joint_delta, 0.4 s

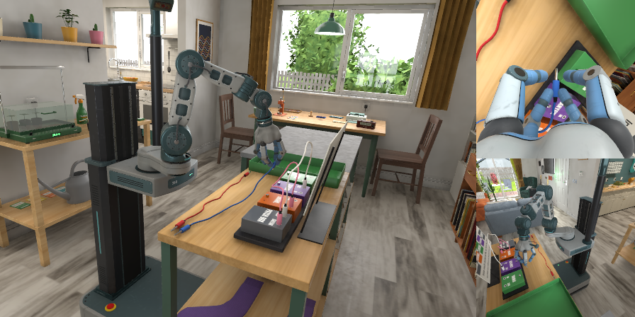R joints 20 -59 2 118 -3 44 45, 509 193 131, 20 20 -96, 98 -9 18, 33, tips 0 -33 157, 32 0 158, 0 19 157, -19 0 157. Torso joints 571. Base. Camera 899 -949 517, -41 86 -31, 89 45 6

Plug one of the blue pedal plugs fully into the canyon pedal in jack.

R470455484518692482302485t500500501i500500500m500486494r514500494 B500500500
